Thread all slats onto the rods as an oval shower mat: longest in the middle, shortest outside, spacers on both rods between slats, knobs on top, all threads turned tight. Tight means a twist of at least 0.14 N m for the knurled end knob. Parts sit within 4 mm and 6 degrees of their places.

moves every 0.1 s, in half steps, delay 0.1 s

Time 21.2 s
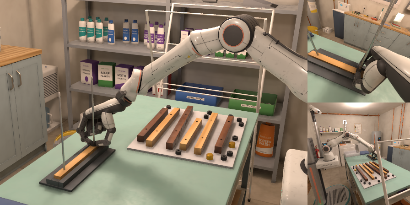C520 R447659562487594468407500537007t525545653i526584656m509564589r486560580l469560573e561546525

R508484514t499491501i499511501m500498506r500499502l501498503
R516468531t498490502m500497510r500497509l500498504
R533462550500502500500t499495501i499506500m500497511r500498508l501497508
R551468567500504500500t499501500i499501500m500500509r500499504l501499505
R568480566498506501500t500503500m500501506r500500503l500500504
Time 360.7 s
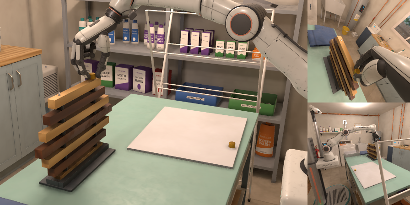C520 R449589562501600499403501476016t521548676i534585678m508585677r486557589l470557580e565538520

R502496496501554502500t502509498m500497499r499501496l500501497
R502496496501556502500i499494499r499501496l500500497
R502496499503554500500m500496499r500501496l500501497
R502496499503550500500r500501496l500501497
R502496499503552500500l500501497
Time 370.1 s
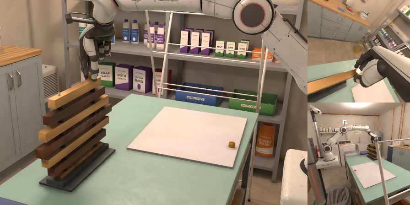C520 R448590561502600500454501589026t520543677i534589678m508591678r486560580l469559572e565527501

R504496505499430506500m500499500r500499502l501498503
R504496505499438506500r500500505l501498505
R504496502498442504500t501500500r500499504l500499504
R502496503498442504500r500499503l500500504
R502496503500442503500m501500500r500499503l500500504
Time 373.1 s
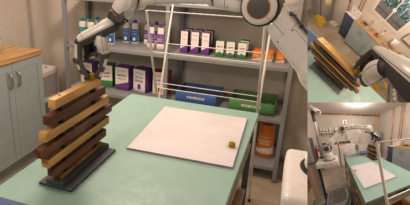C520 R448590562500600499402500521015t520547676i534584678m509583678r486558585l470558577e573524511

R502496496502550499500
R502496496502550499500r499502498l500501497
R500496497502556499500
R500496497502562499500
R499496496502570499500r500502499
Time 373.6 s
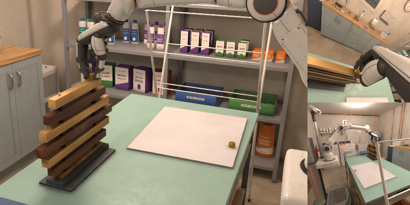C520 R449590562500600498425501566015t520547676i534584678m509584678r486560580l469559572e573522504

R499498496503574498500
R499498496502572496500
R499498496500560497500
R501498494500542497500
R502498496500526497500
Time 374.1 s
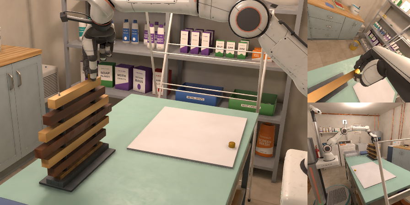C520 R448590562498600499480500598015t520547676i534584679m509584678r486561580l469559572e560533501

R502498496t504510498i498493498
hold
hold
hold
Rt502505498i499496498m500497499
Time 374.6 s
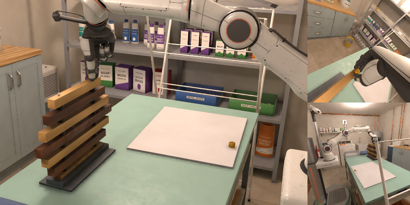C520 R448589561499600500491500600015t520547677i534584679m509584678r486561580l469559572e555539501

Rt500501500i500499500m500499500
R502498496500498500500t500499500i500501500m500501500
R502498499500496500500t500498500i500501500m500502500
R502498499500484500500t500498500i500502500m500502500
R503498500500468500500t500497500i500502500m500502500
R506498501501448502500t501495500i500505499m500504499r500499502l500499502
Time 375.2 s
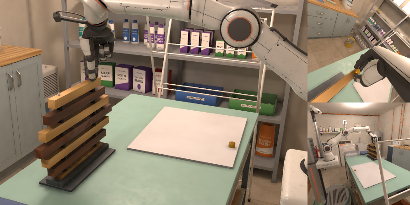C520 R448590561500600500485500599019t520545676i534587679m509587678r486561580l469559572e557537501

R506496501500434503500t501496500i500504499m500504499r500500505l501497507
R507494502500428503500t501499500i500502500m500505500r500498505l501498505
R505494504500428503500t501501500m500501501r500497509l501498508
R504496505500432503500
R502496503499438506500r500501504l501499505
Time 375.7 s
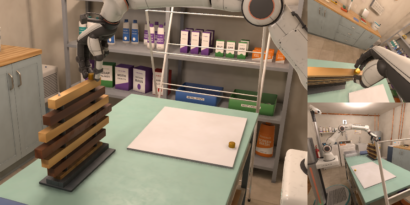C520 R449590561502600500431501573028t521542677i534591678m509592678r486559587l469556579e570523503

R502496503499438506500m500499500r500500503
R502496503498440504500l500500502
R502496503497442502500l500500501
R502498503497442502500r500499501
R502498503497440502500
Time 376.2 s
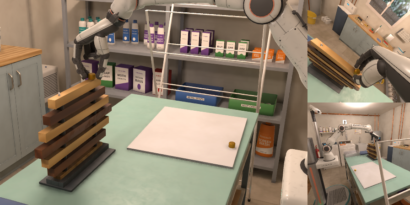C520 R448590561501600501403501522027t521542676i534591678m509590678r486558593l469555584e572524510

R502500503498434501500
R502500503498442501500
R504500502496458501500
R503500500497472500500
R503498500497488500500
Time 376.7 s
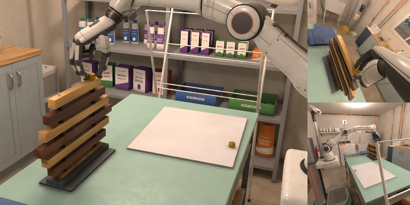C520 R448590562500600501405500470026t521542676i534591678m509590678r486557594l469555584e564538521

hold
hold
hold
Rt500504500i500494500m500496500
Rt500505500m500495500
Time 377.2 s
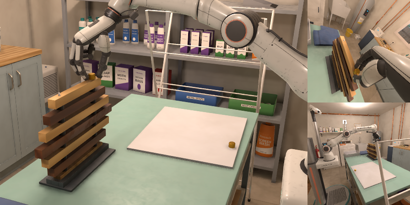C520 R448590562500600500406500465026t521542676i534590679m509590678r486557594l469555584e562543523

R504498499500502500500i499493499m500495500
Rt500504500i499498499m500495500
Rt500499500m500495500
R502500499500504500500t500501499i500498499m500499499
R502498499500514500500t501505499i500495499m500499499r500500499l501500499
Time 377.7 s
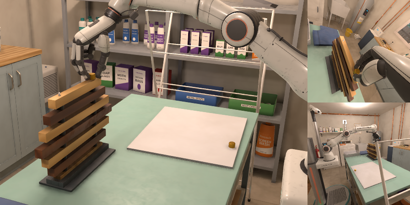C520 R448590562500600499406500466017t521546677i534586678m509583679r486557594l469555584e563542522

R504498499500528500500t501509498i499495499m500498498r500500496l501501496
R504496499501542502500r500500496
R503496498503554500500i499495499m500497499r500500496l501501496
R503496498503556500500t502509498m500496499r500500496l501501496
R503496498501556502500t502510497i499494498r500500496
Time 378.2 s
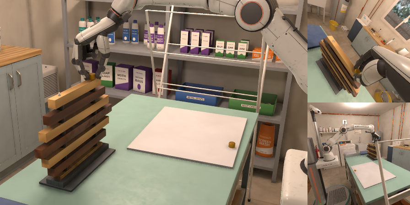C520 R448590562501600499400501502015t520547676i534584678m509584678r486557589l470556580e569530515

R503496498501552502500m500496498r500501496l500501497
R503496498503550500500r500501496l500501497
R502494499504550499500r499501496l500501497
R502496499502552499500
R500494497502554499500r499502498l500501498
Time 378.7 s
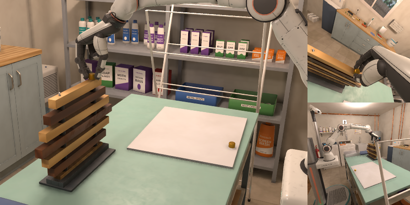C520 R449590562500600499413500550015t521548676i534584678m509583678r486558582l470558574e574522507

R502494496503558498500
R500496497503566498500
R500496497502574499500r500502498
R500496497502574499500
R499496496502568496500
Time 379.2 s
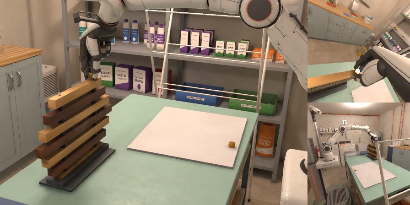C520 R448590562498600499459500591015t521548676i534584678m509583678r486560580l469559573e568525501

R500498497502550496500
R500498497500534497500
R502498496500516497500t504509498m499495498
hold
R503498498
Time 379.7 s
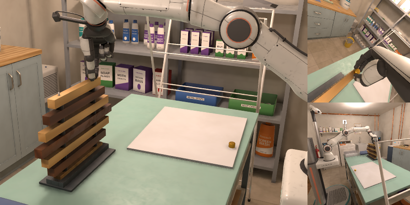C520 R448590561499600500492500600015t520548676i534585678m509584678r486561580l469559573e556538501

R503498498
Rt503507499i499495499m500497499
Rt501502500i500498500m500499500
Rt500499500i500501500m500501500
R502498499500498500500t500498500
R503498500500496500500i500502499m500502499
R503498500500484500500t500497500i500502500m500502500
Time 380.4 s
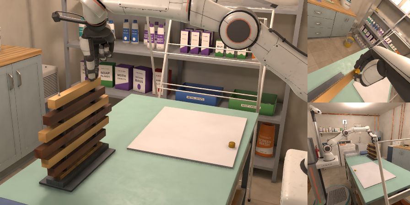C520 R448589561500600500490500600018t520546677i535587679m508586678r486561580l469559573e555539501

R503498500500468500500t500496500i500503500m500503500
R506498501498448501500t500496500m500503500
R507496502500432503500m500502500
R505496504501428504500
R504494502500428503500t500501500i500501500r500499502l500499502
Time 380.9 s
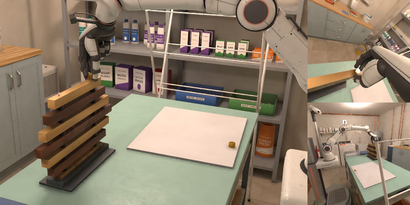C520 R448590561501600500448501585025t520542676i535590678m508589678r486561579l469559573e566527501

R504496502500432503500r500496504l500498505
R504496505499438506500t501501500i499500500m500501500r500497509
R502496503498442504500
R502496503498442504500r500500504l502497504
R502496503498442504500r500500503l502498505
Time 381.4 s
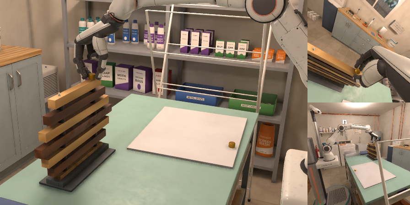C520 R448590561501600501408501539025t521543676i534590678m508590678r486557588l469557578e573522506

R504498502497442502500r500500503
R504498502497440502500r500500503l500500502
R501500502498436501500r500500503l500500502
R502500503498440501500
R504500502496454501500l500501502
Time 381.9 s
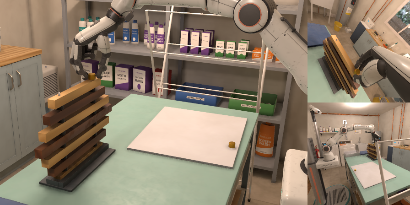C520 R448590561500600501402501482025t521543676i534590678m508590678r486557593l470555583e569531516

R506498501496472501500
hold
hold
R503500500499500498500
hold
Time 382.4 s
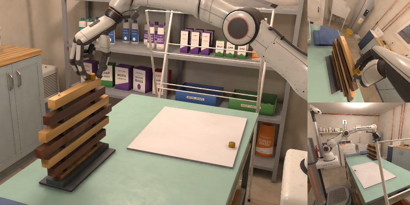C520 R448590562500600500406500465025t521543676i534590678m508590678r486557594l470555585e563541522

hold
R503498498
Rt500505500i500494500m500495500
hold
R502498499500502500500t500504500i500494500m500495500
Rt500499500i500498500m500495500
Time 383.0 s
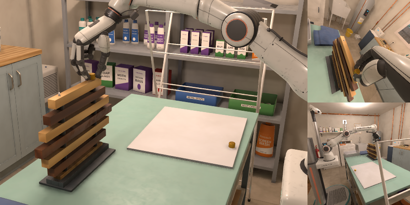C520 R448590562500600500406500465018t521546677i534585679m508586678r486557594l470556585e563542522

Rm500495500
R504500499500502500500t500503499i500497499m500500499
R504498499500508500500t501508499i499495499m500500499r500500498l500500498
R502498499500520500500t501511497i499494498m500498498r500500496l501500496
R502498499501534502500t501511497i499493498m500496498r500500496l501501496
